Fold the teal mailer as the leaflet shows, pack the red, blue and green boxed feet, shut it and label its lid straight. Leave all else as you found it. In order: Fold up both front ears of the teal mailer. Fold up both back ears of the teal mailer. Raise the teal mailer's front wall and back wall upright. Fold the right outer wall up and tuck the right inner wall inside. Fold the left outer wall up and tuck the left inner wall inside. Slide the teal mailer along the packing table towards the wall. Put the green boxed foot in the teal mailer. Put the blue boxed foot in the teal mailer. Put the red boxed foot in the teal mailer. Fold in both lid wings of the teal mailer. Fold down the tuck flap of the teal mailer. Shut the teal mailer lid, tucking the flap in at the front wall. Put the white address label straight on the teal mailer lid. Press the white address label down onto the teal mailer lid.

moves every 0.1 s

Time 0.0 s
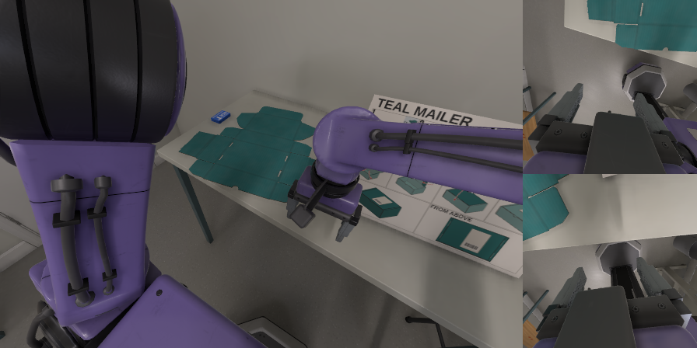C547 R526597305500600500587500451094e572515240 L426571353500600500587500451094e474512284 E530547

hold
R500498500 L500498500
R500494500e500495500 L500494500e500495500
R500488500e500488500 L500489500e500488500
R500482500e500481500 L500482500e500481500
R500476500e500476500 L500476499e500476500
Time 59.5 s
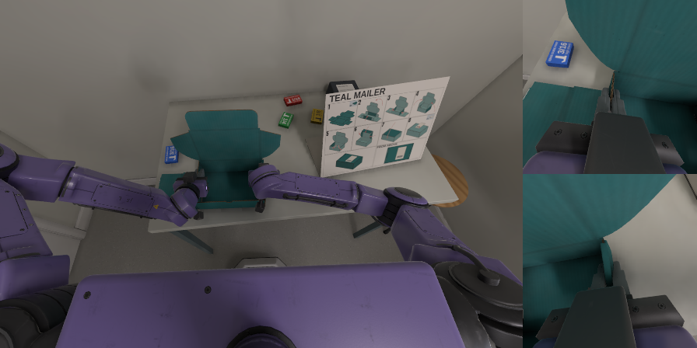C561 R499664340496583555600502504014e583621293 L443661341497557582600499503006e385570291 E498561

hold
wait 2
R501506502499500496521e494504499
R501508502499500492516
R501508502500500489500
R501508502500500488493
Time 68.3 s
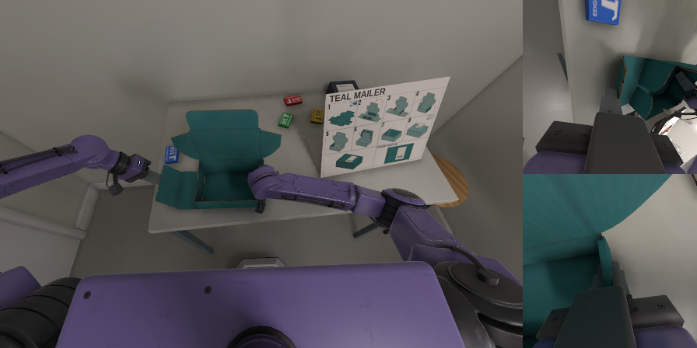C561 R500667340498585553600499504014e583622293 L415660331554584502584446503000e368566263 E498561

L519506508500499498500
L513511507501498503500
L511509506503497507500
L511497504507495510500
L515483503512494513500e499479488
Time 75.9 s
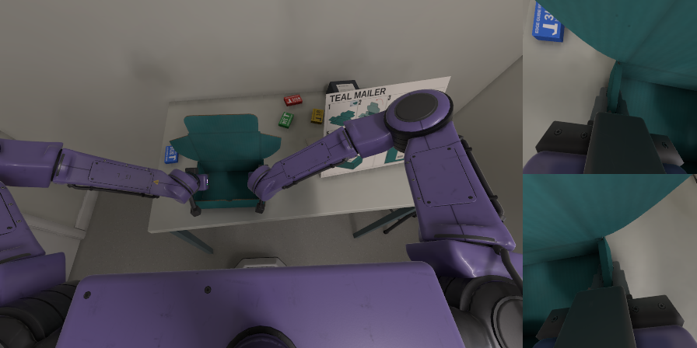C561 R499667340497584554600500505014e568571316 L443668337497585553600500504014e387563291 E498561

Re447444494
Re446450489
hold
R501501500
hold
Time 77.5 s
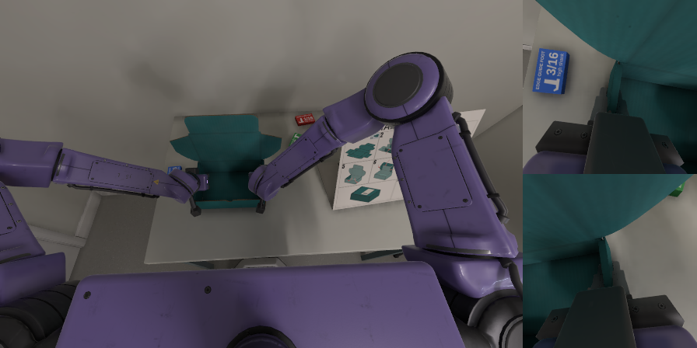C561 R500667339498585553600500505014e551554313 L443667337498585553600500504013e387563291 E498561

B552501512
B542500509
B530500506
B515500504
hold
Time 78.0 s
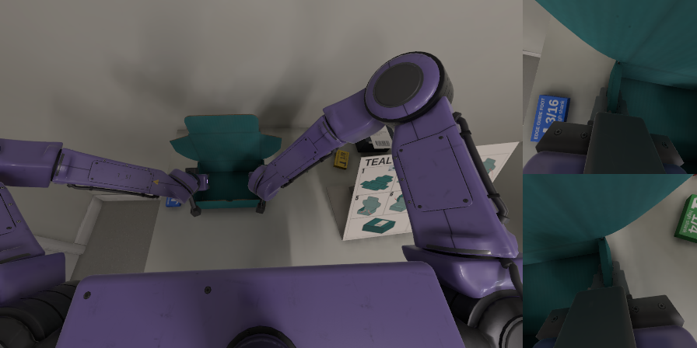C562 R500667339498585553600500505014e551553312 L444667336498585553600500504013e387562290 E498561

hold
hold
hold
R499502500
hold
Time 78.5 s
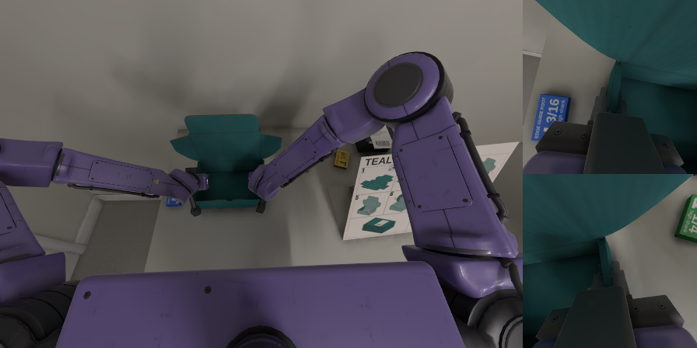C561 R500667340498585553600500505014e551553313 L443667337498585553600500504013e387563291 E498561

hold
R500501500500501500516 L500500501501500500516
R500500500501501500500 L500499502501501500500
R500492500 L500492502502501500500
R500482500 L500482502
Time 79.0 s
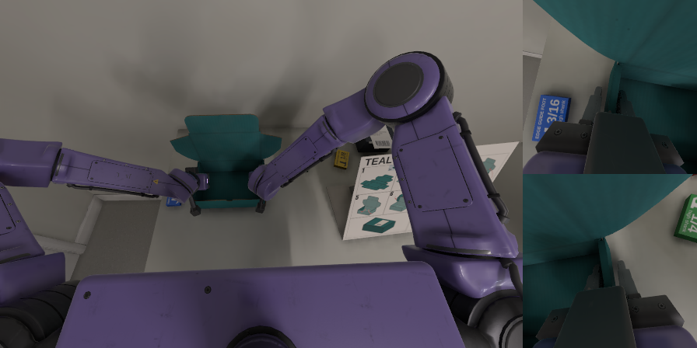C561 R500667340498584554600500504030e551553313 L444667337498584553600500503029e387562290 E498561

R500466500 L500465502
R500452499 L500451501
R500446499 L501445499
R502448499500501500504e518463483 L500449498500501500505
R509463498497502500500 L497464497497506501500
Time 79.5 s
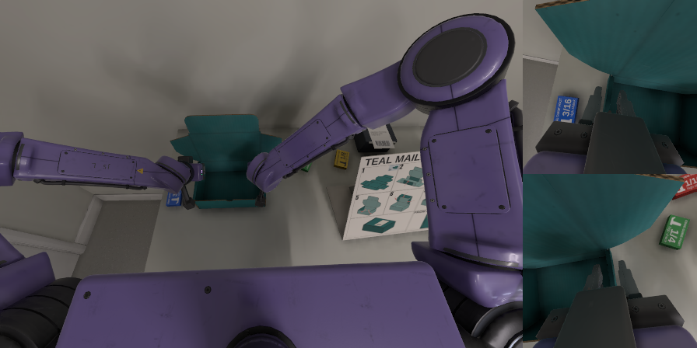C561 R500650340498584554600500504034e556540308 L443649338498584555600500503035e383552283 E498561

R520479496494505500509 L493481495494514502512
R537491492490509501500 L487494491490527504500e491479473
R553497489486512501510 L482501486486538505514e507458478
R558498488484514502500 L479501485485542506500e524445486
R557499489484513502500 L478499488487541506500e522456490
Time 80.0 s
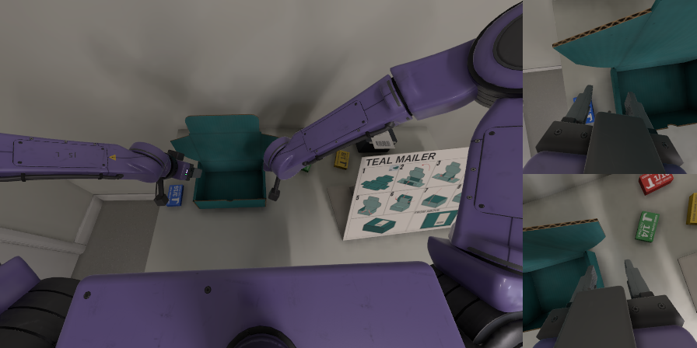C561 R515644337503590543600501492053e571534303 L439646333511591540594503467061e383540274 E498561

R552500491485513502510 L479498490488538506514e498489485
R548501504484514503500 L477499489488542509500e480515483
R545503519481516503509 L473501484487549512513e476525485
R540505539480518505500 L472504480487555515500e484520492
R535510555479518506504 L472506479488557518506e493513500
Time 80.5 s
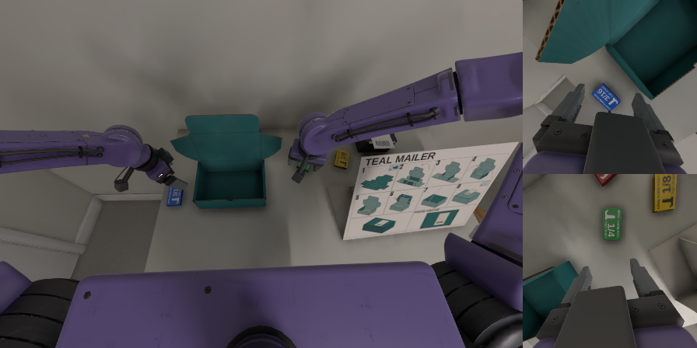C561 R534644340505598519596501471072e589537299 L429646328515598515558504419088e379541268 E498561

R528520557482516506500 L477514481490551517500e500509509
R520530550486512505500 L480525486492541515500e504508517
R511536533491508504500 L485533490494528510500e507511522
R504534518 L491535494e506511521
R501526507 L496526496499507502500e505510516
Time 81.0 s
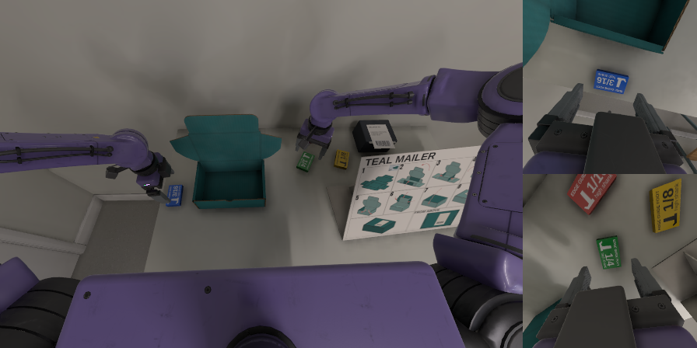C561 R542655357500600500590500456076e589552306 L421655322501600500508500400094e379545273 E498561

L499515498e503506509
Le502502504
hold
hold
hold
hold
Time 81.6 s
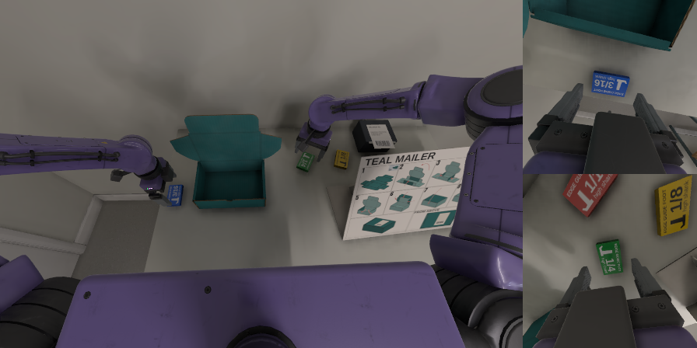C561 R542659358500600500590500456076e588555307 L421659322500600500506500400094e380546276 E498561

hold
L500499499
hold
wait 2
R500505500 L500505500
R501510500 L500510500
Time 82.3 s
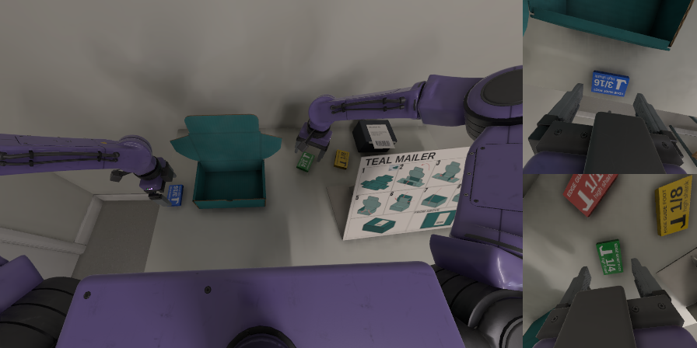C561 R542659358500600500590500456076e588555308 L421659322500600500506500400094e380546276 E498561

R502518500 L500518500e503509510
R502524500 L500523500500499501500e504512513
R501526500 L500526500
R501525500 L500525500
R500520500500501499500 L500520500
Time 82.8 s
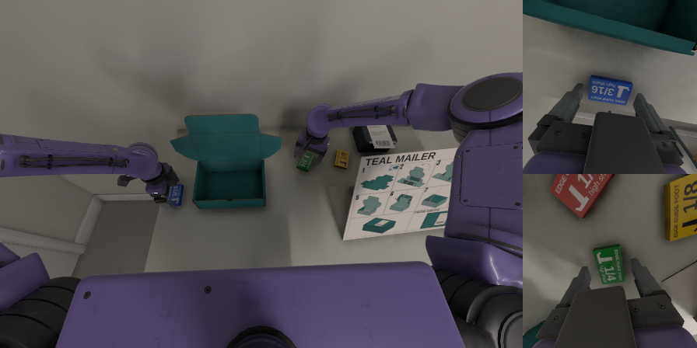C561 R542667358500600500590500456076e586560309 L421667322500600500507500400094e382550280 E498561

R500514500500501499496 L500514500500500500496
R500508500 L500508500
R500504500 L500504500500500500496
R500501500500500500496
L500500500500500500496
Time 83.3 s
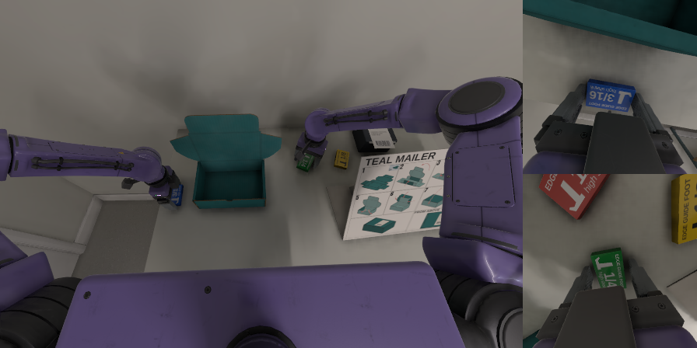C561 R542671358501600500589499455068e584562311 L421671322499600500507500400086e383552283 E498561

R500500500500500500496
L500500500500500500496
R500500500500500500496
L500500500500500500496
R500500500500500501496
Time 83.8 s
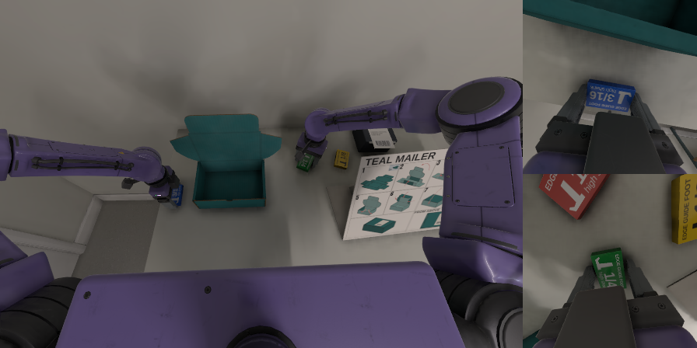C561 R542671358501600500589499455060e584562311 L421671322499600500507500400077e383552283 E498561

L500500500500500500496
R500500499500500500496
L500500500500500500506
R500500500500500500496
hold
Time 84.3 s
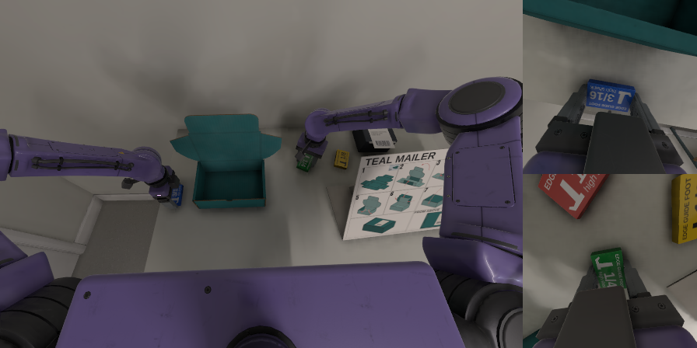C561 R542671358500600500589500455048e585562311 L421671322499600500507500400077e383552283 E498561

R500500500500500500496
hold
R500500500500500500496
hold
R500500500500500500506
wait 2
R500499500 L500499499
R500494500e505499498 L500494499
R500487500500499500500 L500487500
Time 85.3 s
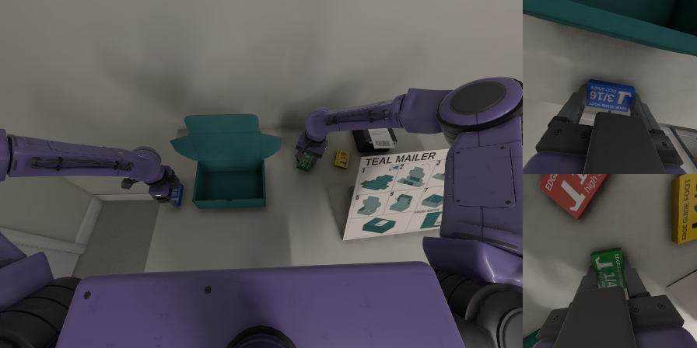C561 R542670358500600500589500455047e585562310 L421670322500600500507500400077e383552282 E498561

R500471500500497500500 L500471500e492487483
R500455498500495500500 L500455500500501500500
R498443493500492500500 L500441504500502500500
R495439483500490500500e516464481 L499437507
R489449465500488500500e516465479 L499446511499502500500
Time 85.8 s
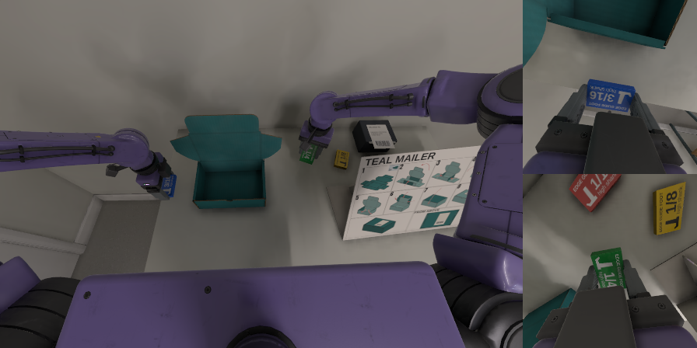C561 R541652355500600500593500463047e590552306 L420651323500600500505501400077e380544274 E498561

R482463449500487500500e514470480 L499461513499502500500
R473478439499487500500e505474485 L499477510
R463487439499486500500e493479493
R448493451499486500500e475485505
R434496465499486500500e457493516 L499499501
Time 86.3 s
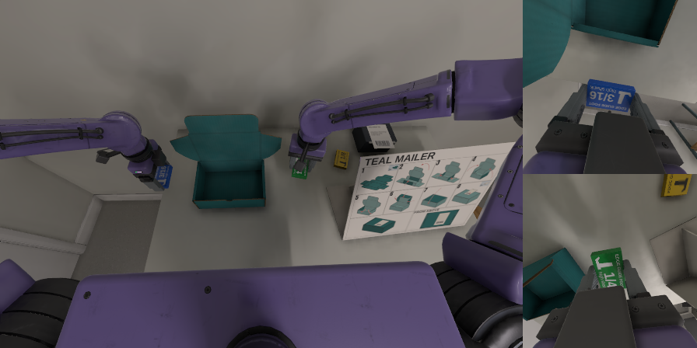C561 R527644335500600501598500481047e590542301 L420643326500600500504500400077e380541271 E498561

R423499479499487500500e443500522
R417500488500487500500e436506523
R415501492500487500500e434511520
R419500493500488501500e436513515
R433500494500490501500e447514510
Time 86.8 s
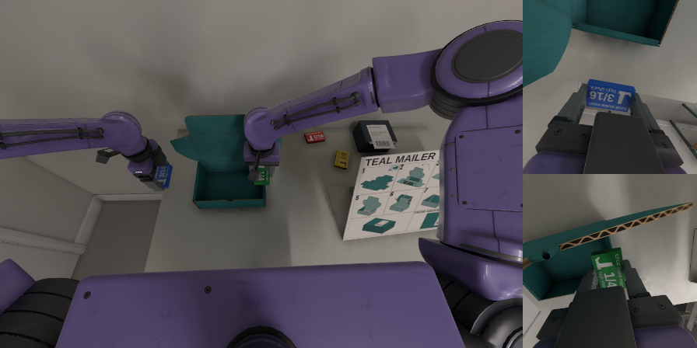C561 R496644330501600500600499498047e566543309 L420644326500600500504500400077e380541270 E498561

R450500496500493501500
R470500498
R485500499500498501500
hold
hold
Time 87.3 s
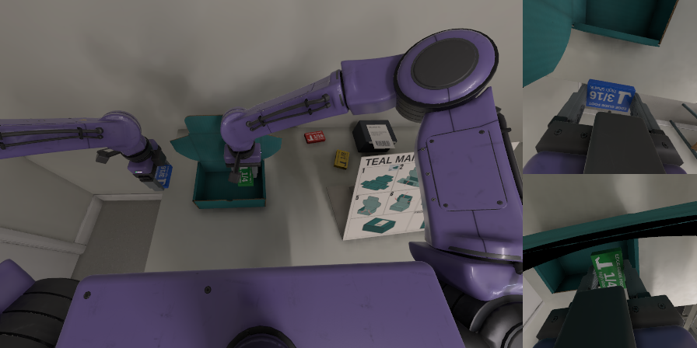C561 R486644329500600500600500503047e556546310 L420644326500600500504500400077e380541270 E498561

hold
hold
R500506500
R500514500
R500528500
R500539500e491522507
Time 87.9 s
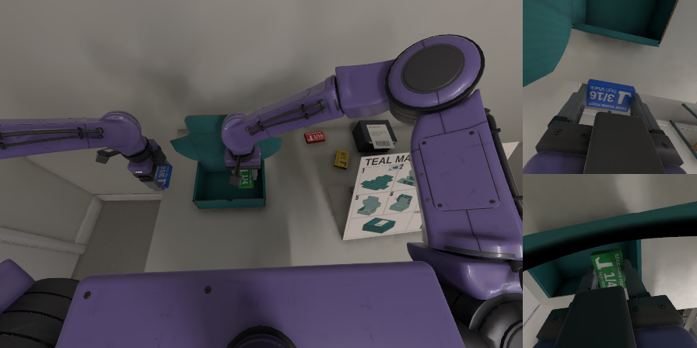C561 R486649329501600500600499504047e554548311 L420644326500600500504500400077e380541270 E498561

R500547500e490528508
R500550500e489532508
R500546500
R501539500
R500527499501500501500
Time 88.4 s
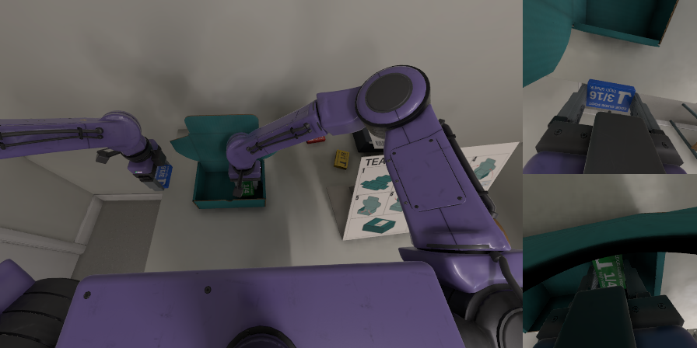C561 R486667329501600500600499503047e550559314 L420644326500600500504500400077e380541270 E498561

R500518499
hold
R500504500500500500510
R500501500500500500507
R500499500 L502500500
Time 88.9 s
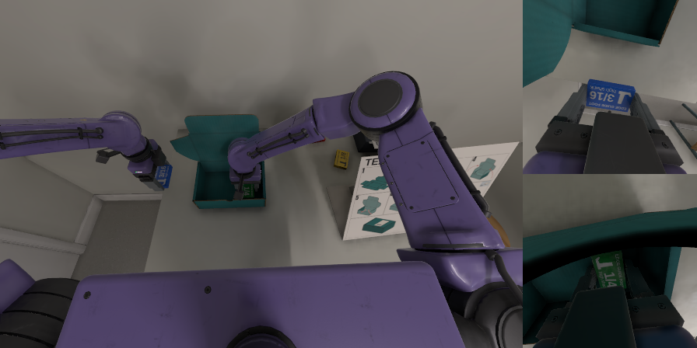C561 R486670329500600500600500503054e549562314 L420644326500600500504500400077e380541270 E498561

R501488500 L507500500
R501474500 L516500500
R501454500e513472495 L531499501e515494518
R500440500e517466493 L545499502
R500437500e517465491 L556499502
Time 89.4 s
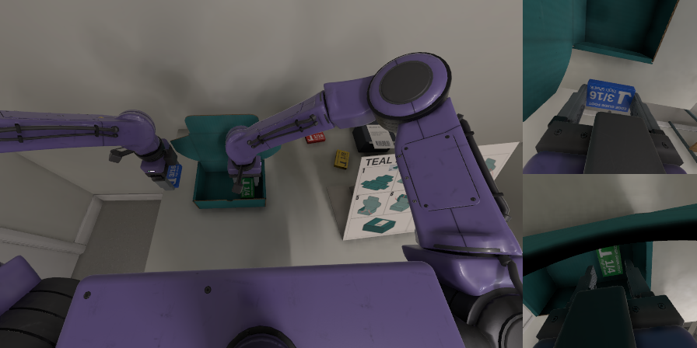C561 R486656329500600500600500503054e552554313 L430644327499600500504500400077e384539275 E498561

R502443500500500500503e516469491 L562500502
R510462500 L562503501
R522479501499499500505 L558509501
R542492502499498500500 L546521501
R561498503499497499505e553492493 L533533501501500499500e529515530
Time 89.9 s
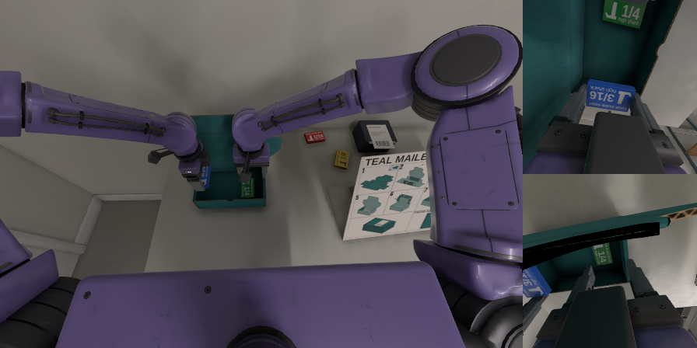C561 R494644330500600500600500505066e561545310 L452647328499600499504499400077e400536290 E498561

R576499504500497499500e565494488 L519546501
R583500504500497500505e572497482 L509553500
R584500507500497500500e572501477 L502551500
R581501513500496500505e567506475 L500545500
R570502528500496499500e552512480 L499532500
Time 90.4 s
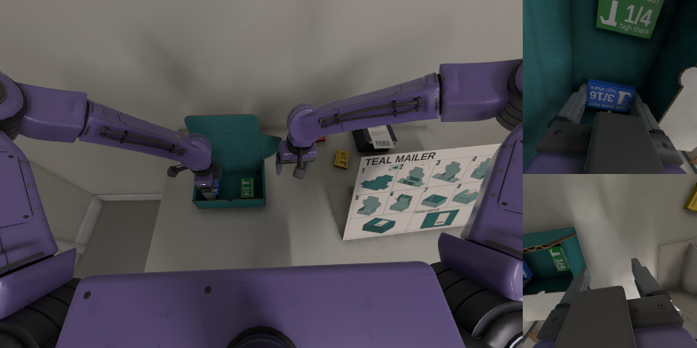C561 R525644333499600501600501509076e588544303 L455666328500600500504500400077e408547300 E498561

R559503545500496499506e534517489 L500521500
R548504562499496499500e515520500 L499511500
R540504574499496499505e500523510 L499506500500500500510
R535504581e489525516 L499503500500500500507
R532504583501497499505e482529520 L499499500
